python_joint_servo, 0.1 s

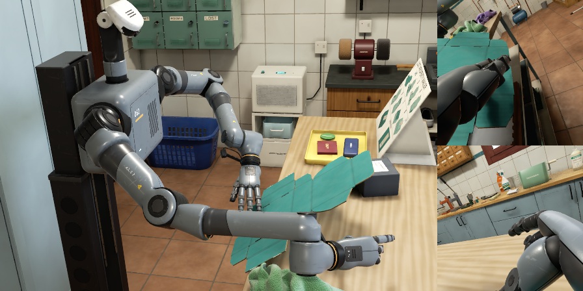R joints 47 36 -8 47 101 -53 -6, 773 -265 920, 13 87 -48, 98 -6 17, 71, tips 17 -13 122, 29 105 124, 6 44 75, -13 40 67. L joints 31 73 -61 132 81 -31 -22, 396 79 795, -5 -21 -98, -26 95 -19, 28, tips 58 -103 74, 33 -142 97, 6 -153 102, -22 -146 95. Torso joints 613. Base. Camera 747 -1454 1688, -24 89 -39, 97 24 -5
right.servo_j([0.819, 0.630, -0.144, 0.814, 1.761, -0.929, -0.112])
right.gripper.move(0.071)
right.move_thumb(0.017, -0.013, 0.122)
right.move_index(0.029, 0.105, 0.124)
right.move_middle(0.006, 0.044, 0.075)
right.move_ring(-0.013, 0.040, 0.067)
left.servo_j([0.533, 1.277, -1.067, 2.295, 1.414, -0.541, -0.376])
left.gripper.move(0.028)
left.move_thumb(0.058, -0.103, 0.074)
left.move_index(0.033, -0.142, 0.097)
left.move_middle(0.006, -0.153, 0.102)
left.move_ring(-0.022, -0.146, 0.095)
torso.move(0.613)
base.move(0.000, 0.000, 0.000)

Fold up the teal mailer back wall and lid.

right.servo_j([0.820, 0.629, -0.143, 0.811, 1.761, -0.930, -0.113])
right.move_index(0.029, 0.105, 0.123)
right.move_ring(-0.013, 0.040, 0.066)
left.servo_j([0.536, 1.271, -1.071, 2.290, 1.408, -0.548, -0.369])
left.gripper.move(0.027)
left.move_middle(0.006, -0.152, 0.102)
left.move_ring(-0.022, -0.143, 0.099)
